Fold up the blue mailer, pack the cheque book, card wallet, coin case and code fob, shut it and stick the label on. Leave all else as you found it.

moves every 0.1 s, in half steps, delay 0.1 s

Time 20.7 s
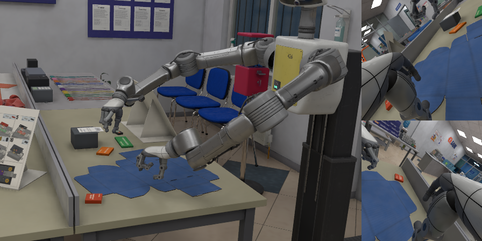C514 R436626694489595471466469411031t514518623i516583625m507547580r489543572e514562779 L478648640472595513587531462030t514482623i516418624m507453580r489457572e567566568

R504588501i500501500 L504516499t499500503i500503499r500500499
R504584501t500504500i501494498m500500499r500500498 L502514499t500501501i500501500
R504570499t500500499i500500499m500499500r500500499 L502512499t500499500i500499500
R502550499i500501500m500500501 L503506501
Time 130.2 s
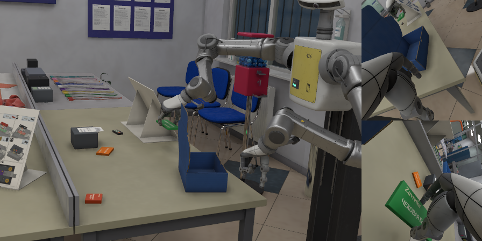C514 R495624744482588543405496469037t512509634i517578636m507549568r489546560e540542811 L571636611500600500555500417051t511495634i516403635m507453580r489456571e667605586

R590458446501498497500t502519499e482492457
R587456445t502519499e482490449
R585464437t502519499e478502431
R577468425t502519498e476502413
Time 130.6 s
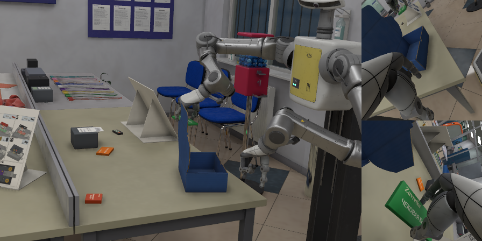C514 R511616734482588543405496468038t512509634i517578636m507549568r489546560e537540803 L571637612500600500555500417051t511495634i516403635m507453580r489456571e667605586

R562484413502502499500t502519498e478510400
R546496401500504500500e482502378
R529506394500504500500e489486369 Le494498502
R520512393500504500500e496472365
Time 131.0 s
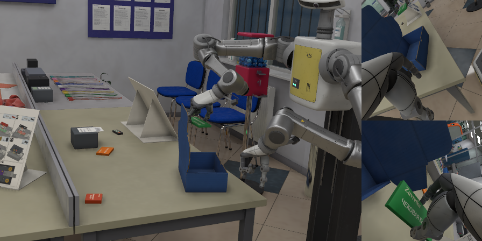C514 R525612712482588544405496470038t512509634i517578636m507549568r489546560e533540782 L571636611500600500555500417051t511495634i516403635m507453580r489456571e667605586

R516518394e508488375
R514516395500504500500e515512390
R515516396e521526396 Le495500497
R513516397498502501500e526528405
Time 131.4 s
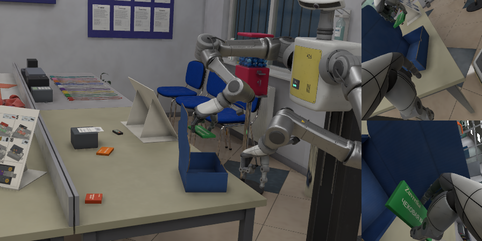C514 R528617688484588545404497473038t512509634i517578636m507549568r489546560e534539754 L571637611500600500555500417051t511495634i516403635m507453580r489456571e667606586

R512528408496502501500e531534412
R512550425497502499500e532548424
R506566454498502501500e528550449
R503580482e521556472
